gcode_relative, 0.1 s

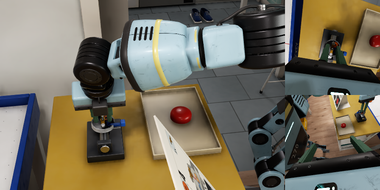R 382 -39 1194, -16 74 -65, 97 23 2, 110. L 620 407 941, 7 -32 -95, -97 -23 1, 21. Base. Camera 451 1025 1488, 9 -79 -61, -99 -10 -1

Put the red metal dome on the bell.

T2 G91 G1 X-5.5 Y-3.3 Z7.8 A0.3 B0.7 C2.5 S61.1
